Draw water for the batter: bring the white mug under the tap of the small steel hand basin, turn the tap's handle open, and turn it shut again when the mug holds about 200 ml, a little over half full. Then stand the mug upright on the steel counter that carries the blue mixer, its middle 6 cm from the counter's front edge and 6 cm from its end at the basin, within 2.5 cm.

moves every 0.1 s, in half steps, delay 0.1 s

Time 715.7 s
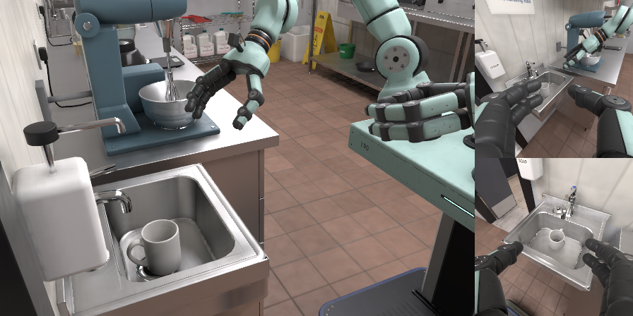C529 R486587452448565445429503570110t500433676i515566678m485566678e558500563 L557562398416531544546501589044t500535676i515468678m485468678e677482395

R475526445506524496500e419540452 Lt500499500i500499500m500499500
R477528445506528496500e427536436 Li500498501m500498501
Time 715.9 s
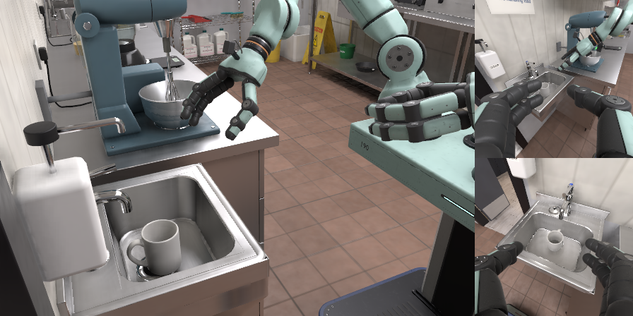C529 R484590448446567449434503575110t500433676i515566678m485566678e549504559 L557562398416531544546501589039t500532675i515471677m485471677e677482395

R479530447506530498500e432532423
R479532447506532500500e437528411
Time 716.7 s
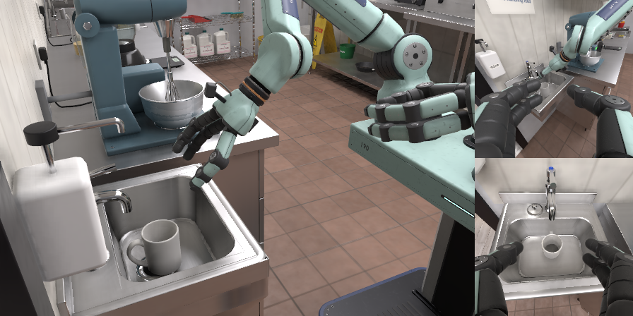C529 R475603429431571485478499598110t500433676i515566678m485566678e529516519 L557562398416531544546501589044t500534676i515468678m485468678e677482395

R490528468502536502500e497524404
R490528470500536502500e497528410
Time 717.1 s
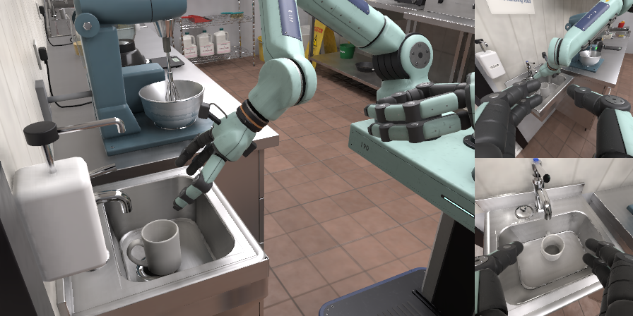C529 R472610422430571506508499600110t500433676i515566678m485566678e529521500 L557562398416531544546501589044t500534676i515468678m485468678e677482395

R487534481498528502500
R481542489498524502500
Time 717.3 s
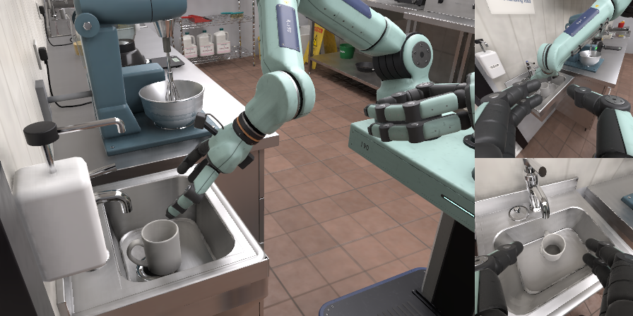C529 R471613421430571512515499599110t500433676i515566678m485566678e529525493 L557562398416531544546501589044t500534676i515468678m485468678e677482395

R476550493498518500500
R470556500500510500500e485546477
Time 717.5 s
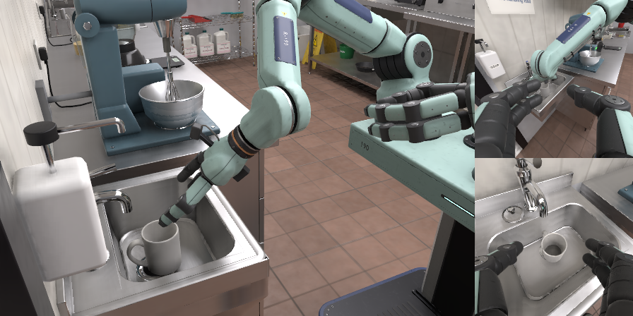C529 R468618420431571516523500597110t500433676i515566678m485566678e528529488 L557562398416531544546501589044t500534676i515468678m485468678e677482395

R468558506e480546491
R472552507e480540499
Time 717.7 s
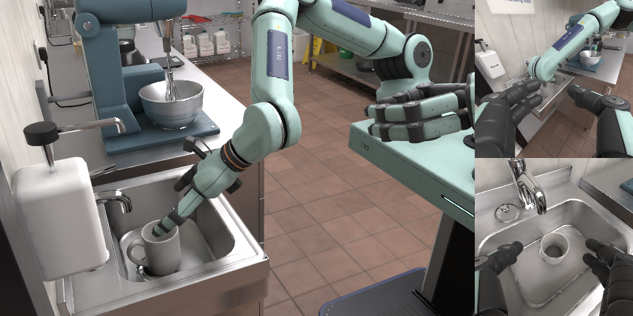C529 R465625421432571518525499597110t500433676i515566678m485566678e526535487 L557562398416531544546501589044t500534676i515468678m485468678e677482395

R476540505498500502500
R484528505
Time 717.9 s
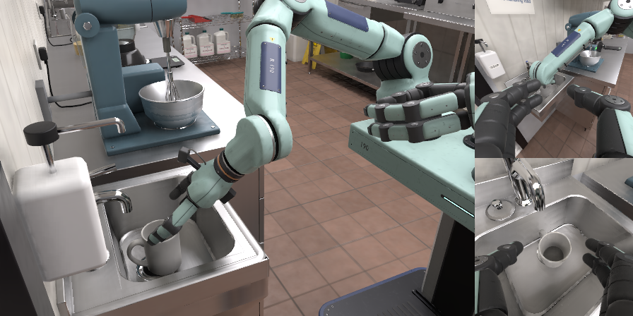C529 R462629422431571518525500597110t500433676i515566678m485566678e524538486 L557562398416531544546501589044t500534676i515468678m485468678e677482395

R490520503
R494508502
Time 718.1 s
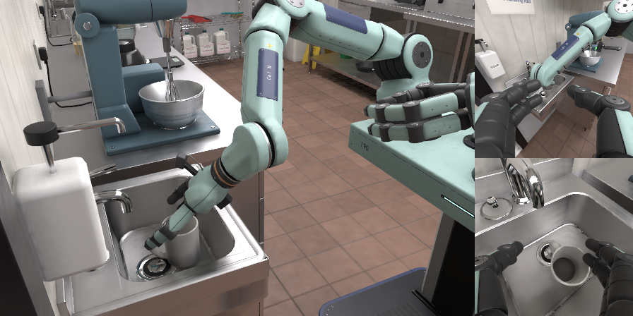C529 R461631422431571518525500597110t500433676i515566678m485566678e524539486 L557562398416531544546501589044t500534676i515468678m485468678e677482395

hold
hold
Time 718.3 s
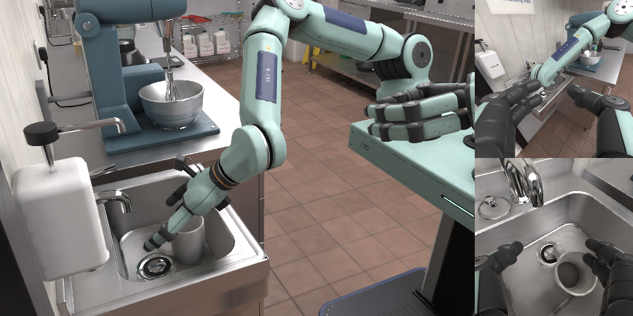C529 R461632422431570518525500597110t500433676i515566678m485566678e524540486 L557562398416531544546501589044t500534676i515468678m485468678e677482395

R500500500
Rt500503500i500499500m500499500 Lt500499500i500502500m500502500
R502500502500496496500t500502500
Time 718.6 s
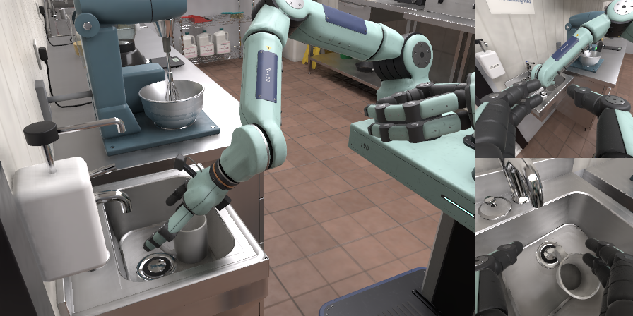C529 R461632422431570517525500597109t500434676i515566678m485566678e524540486 L557562398416531544546501589044t500534676i515468678m485468678e677482395

R506498506502492494500t500507500i500496500m500496500 L500500500498500500500t500495499i500504499m500504499
R511496511501484490500t500512501i500491501m500491501 Lt500498500i500501500m500501500
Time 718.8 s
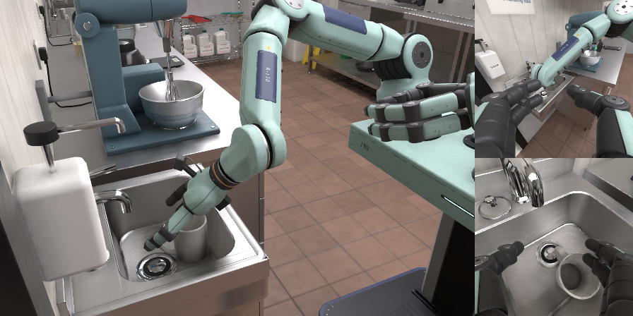C529 R461632422432572516523500597107t500435676i515565678m485565678e523539488 L557562398416531544546501589042t500533676i515469678m485469678e677482395

R517496517501478486500t500499500i500499500m500499500 L500498500500500500500
R519494521501472482500t500498500i500499500m500499500 L500498500502500500500
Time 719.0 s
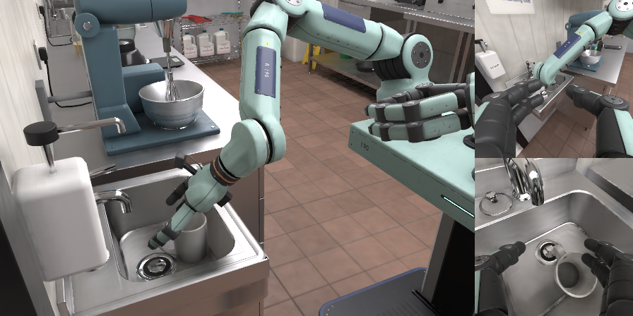C529 R463631424434574512516498599096t500442677i515560679m485560679e522537494 L557562398416531544546502589038t500531676i515470678m485470678e677482395

R519494521503470480500t500494499i500503499m500503499
R519494521503470480500e486490569
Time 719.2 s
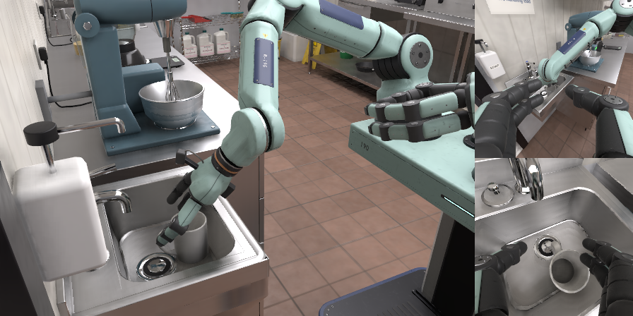C529 R466631426439579505502496600101t500438677i515561678m485561678e521534501 L557562398416531544546501589039t500532676i515470678m485470678e677482395

R521494521503470480500t500498500i500501500m500501500e487494567
R519494521501470480500e491494565
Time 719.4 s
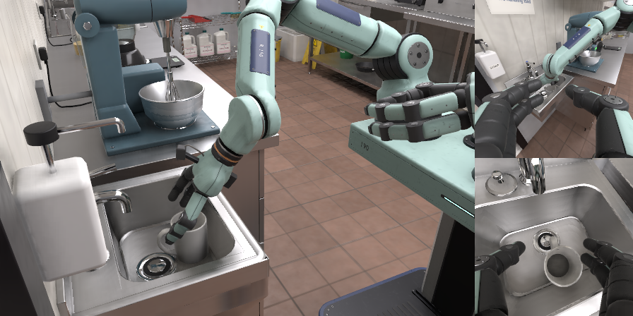C529 R467630428444583500494495600103t500437676i515562678m485562678e520534508 L557562398416531544546501589039t500532676i515470678m485470678e677482395

R519494521501470480500e493498562
R519494521503472480500e493502558
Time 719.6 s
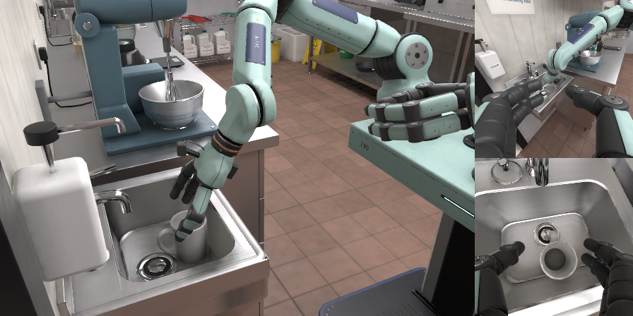C529 R470630430450586495482496598104t500436676i515563678m485563678e519533515 L557562398416531544546501589039t500532676i515470678m485470678e677482395

R519494519503472482500e493506554
R519494519501472482500
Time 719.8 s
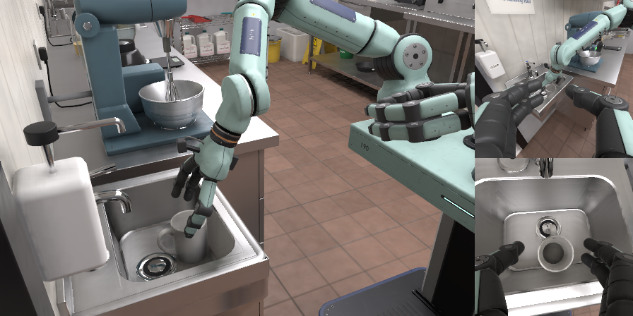C529 R472629432457590491472496596104t500435677i515563678m485563678e518534520 L557562398416531544546501589039t500532676i515470678m485470678e677482395

R517498519501472482500
R511504513501478484500 L500500502
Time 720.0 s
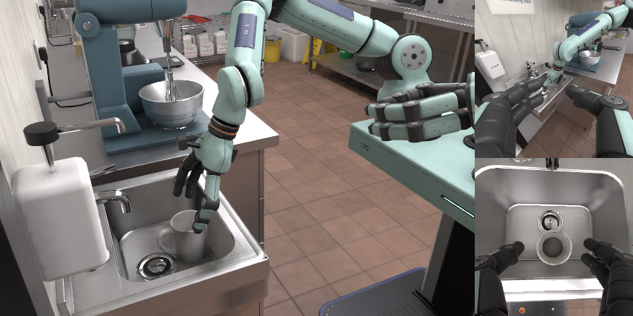C529 R474629434464592487461498592104t500435677i515563678m485563678e518535526 L557562398416531544546501589039t500532676i515470678m485470678e677482395

R506512508501486488500
R498524500
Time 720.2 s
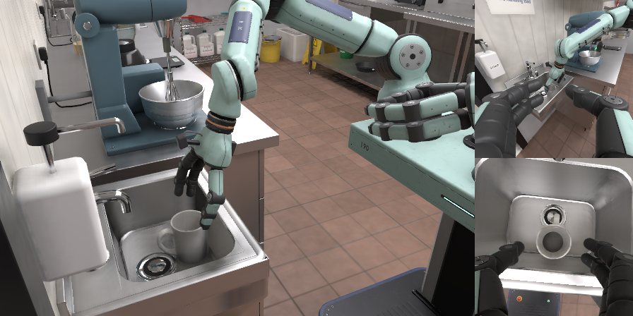C529 R476629435470594485454500589104t500435677i515563678m485563678e517536528 L557562398416531544546501589039t500532676i515470678m485470678e677482395

R490534497t500503500i500499500m500499500
R488542493500500500500t500506500i500495500m500495500
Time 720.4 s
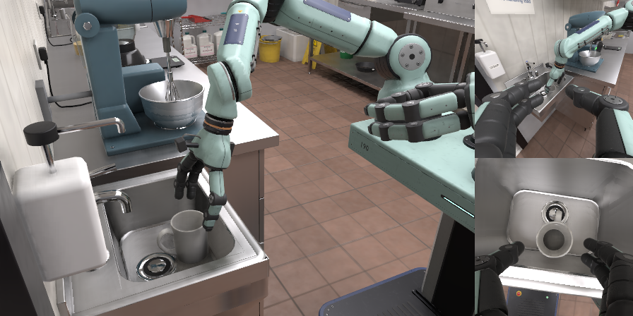C529 R475633435471595485453500588104t500436677i515563678m485562678e516539527 L557562398416531544546501589039t500532676i515470678m485470678e677482395

R488544493t500506500
R488538493i500495500m500495500
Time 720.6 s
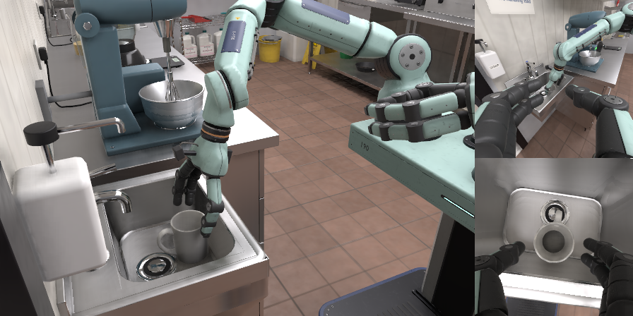C529 R473638434472595485453500588096t500440677i515559678m485559678e515542525 L557562398416531544546501589039t500532676i515470678m485470678e677482395

R488530495
R494520496t500498500i500499500m500499500e492522496
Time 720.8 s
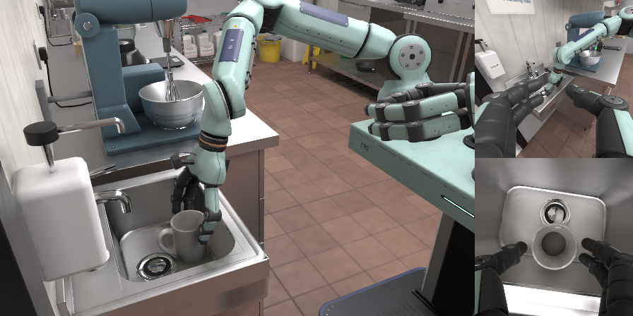C529 R472642433471595485453500588093t500441677i515557678m485557678e514545524 L557562398416531544546501589039t500532676i515470678m485470678e677482395

R496514498t500505500i500494500m500494500
R496506498t500499500i500499500m500499500
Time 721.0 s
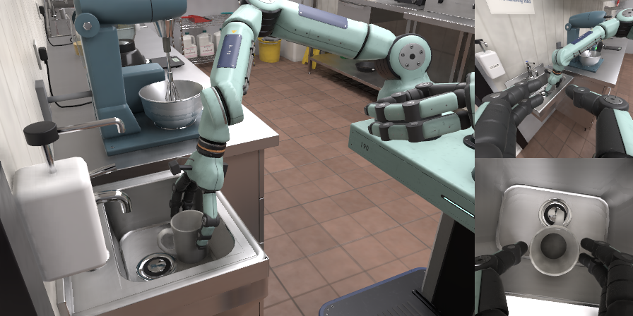C529 R472643433471595485453500588094t500441677i515557678m485557678e513547524 L557562398416531544546501589039t500532676i515470678m485470678e677482395

Rt500502500i500498500m500498500
Rt500499500i500502500m500502500
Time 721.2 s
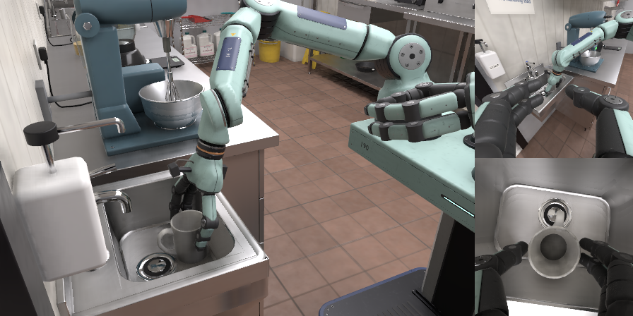C529 R471643433471595485453500588090t500442677i515555678m485555678e513547524 L557562398416531544546501589039t500532676i515470678m485470678e677482395

hold
Ri500499500m500499500
Rt500504500i500495500m500495500
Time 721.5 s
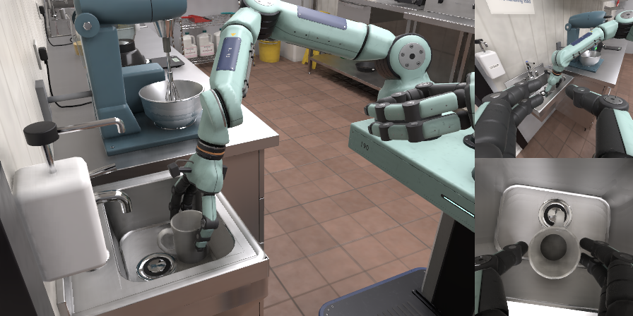C529 R471643433471595485453500588091t500442677i515556678m485555678e513547524 L557562398416531544546501589039t500532676i515470678m485470678e677482395

R500500500500502500500t500505500
Rt500505500i500495500m500495500
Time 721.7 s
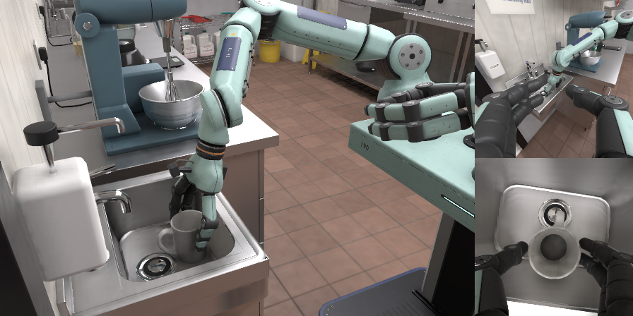C529 R471643433471595485453500588084t500445677i515552678m485552678e513547524 L557562398416531544546501589039t500532676i515470678m485470678e677482395

R500500500500498500500t500505500i500495500m500495500
Rt500505500i500495500m500495500
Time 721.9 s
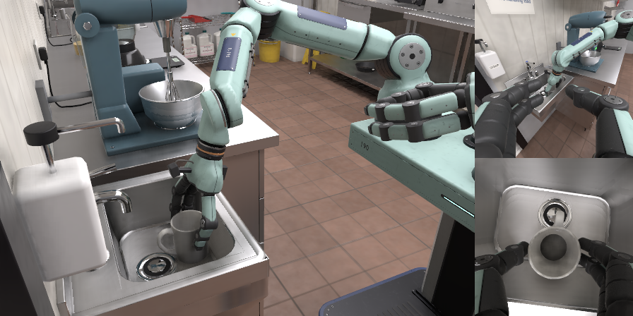C529 R471643433471595485453500588078t500448677i515549678m485549678e513547524 L557562398416531544546501589039t500532676i515470678m485470678e677482395

Rt500505500i500495500m500495500 L500500500
Rt500505500i500495500m500495500
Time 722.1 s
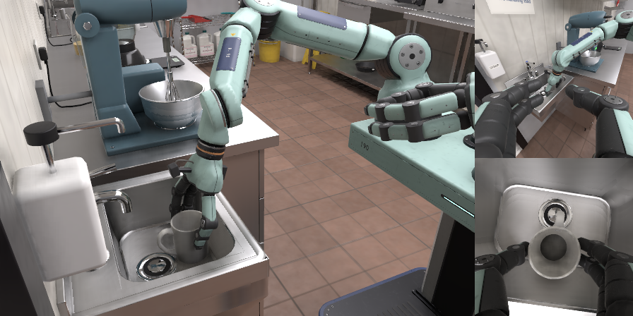C529 R471643433471595484453500588073t500451677i515546678m485547678e513547524 L557562398416531544546501589039t500532676i515470678m485470678e677482395

Rt500501500i500495500m500500499
Rt500503500i500497500m500497500
Rt500514498i500490499m500489499
R498496498t500525495i500483497m500481497
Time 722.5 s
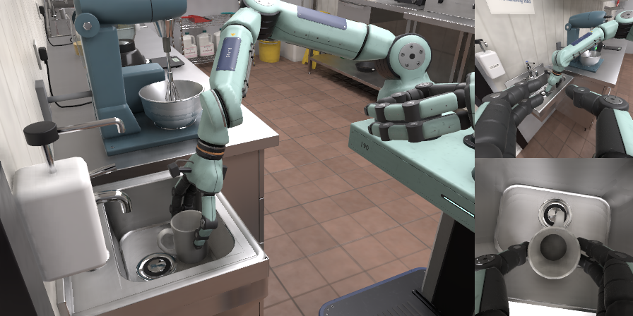C529 R471643433471595484453500588070t500452677i515545678m485546678e513547524 L557562398416531544546501589039t500532676i515470678m485470678e677482395

R496494498t500528494i500479496m500479496
R490488495500496500500t500529494i500478496m500477496
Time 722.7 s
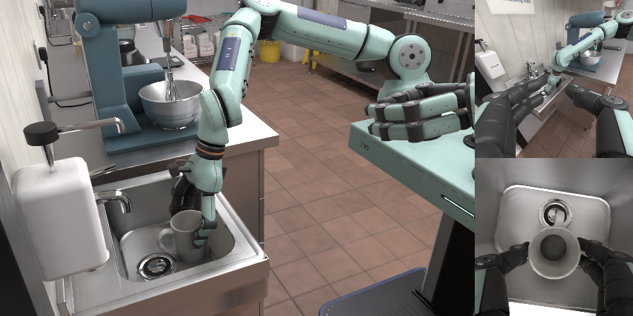C529 R471643433471595485453500588069t500453676i515544678m485546678e513547524 L557562398416531544546501589039t500532676i515470678m485470678e677482395

R486486491500490500500
R479488489500482500500
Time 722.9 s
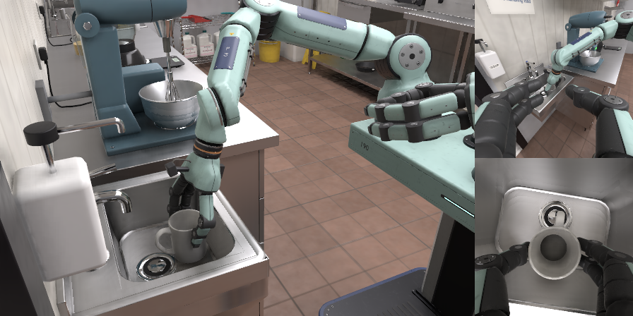C529 R469642431472595484450500586069t500454676i515544678m485546678e513547524 L557562398416531544546501589039t500532676i515470678m485470678e677482395

R477492489500474500500
R475494489500468502500
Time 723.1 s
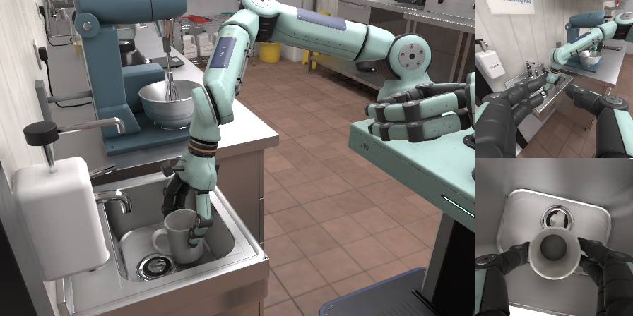C529 R467641430474595481442500581069t500454676i515544678m485546678e512550524 L557562398416531544546501589039t500532676i515470678m485470678e677482395

R475496489500466502500
R475498487498466500500
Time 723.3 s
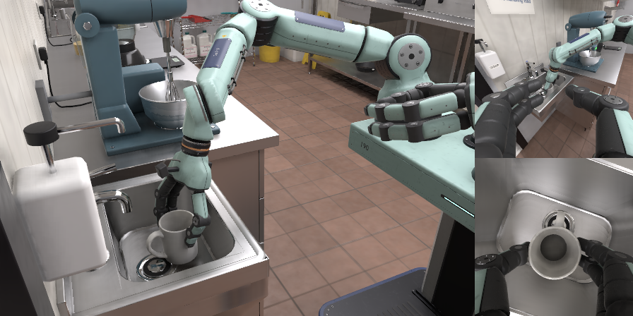C529 R464641429476595478432499573069t500454676i515544678m485546678e511553525 L557562398416531544546501589039t500532676i515470678m485470678e677482395

R475498489498466500500
R477500489500468500500e492540498
